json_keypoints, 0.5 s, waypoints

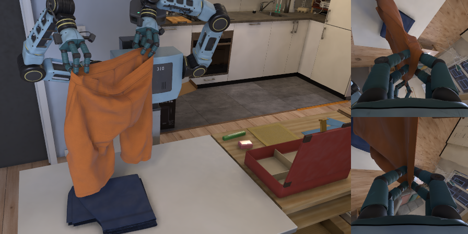R 420 -335 1329, 60 13 -79, 69 41 60, 0, tips 19 -9 130, 19 6 129, -19 7 130, -19 -8 130. L 290 -86 1328, 50 -25 -83, 80 51 33, 0, tips 19 8 128, 19 -3 127, -19 -5 129, -19 6 128. Base. Camera 1398 -405 1677, -82 34 -47, 36 93 4
{"right": {"points": [347.9, -350.8, 1423.0, 413.5, -339.2, 1322.7, 427.2, -330.9, 1334.6], "thumb": [19.1, -9.3, 130.0], "index": [18.6, 5.8, 129.2], "middle": [-18.6, 6.6, 129.7], "ring": [-18.6, -8.1, 130.2]}, "left": {"points": [231.1, -56.4, 1428.5, 298.5, -80.9, 1331.7, 282.5, -91.0, 1325.2], "thumb": [18.8, 8.0, 128.4], "index": [18.6, -3.5, 127.4], "middle": [-18.6, -5.2, 128.6], "ring": [-18.6, 6.2, 128.5]}, "base": [0.0, 0.0, 0.000]}

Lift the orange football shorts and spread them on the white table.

{"right": {"points": [346.7, -399.2, 1424.5, 411.1, -385.6, 1323.7, 424.2, -375.6, 1335.4], "thumb": [18.6, 17.1, 113.3], "index": [18.6, -29.7, 100.6], "middle": [-18.6, -29.4, 101.0], "ring": [-18.6, 29.8, 100.5]}, "left": {"points": [205.8, -106.2, 1428.9, 270.8, -138.5, 1332.8, 255.2, -150.3, 1328.3], "thumb": [18.4, -14.1, 114.8], "index": [18.6, 27.1, 103.1], "middle": [-18.6, 27.8, 102.3], "ring": [-18.6, -27.0, 102.8]}, "base": [0.1, 0.0, 0.000]}
